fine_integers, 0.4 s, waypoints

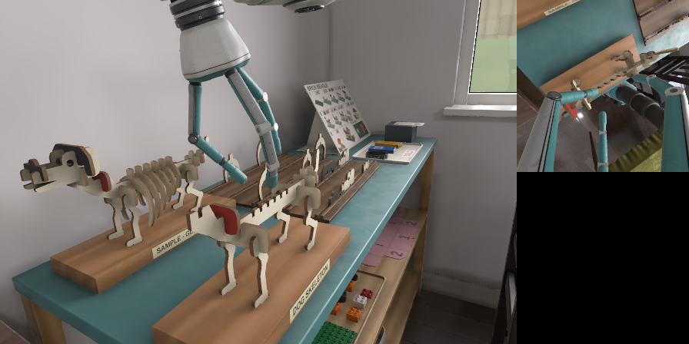R 504 -6 200, -24 -15 -96, -97 -3 25, 77, tips 0 -18 200, 65 37 200, -37 21 200. Base. Camera 471 460 342, 6 -95 -29, -100 -4 -5
50446,-629,19966,20705,-19773,-1027,7681,0,-1772,19955,6454,3692,19972,-3675,2102,19969,0,0,0

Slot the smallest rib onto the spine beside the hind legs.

46726,-12280,17792,19608,-21829,-847,5232,0,-1782,20021,4795,2726,19962,-1877,1117,19976,-2,12,-1
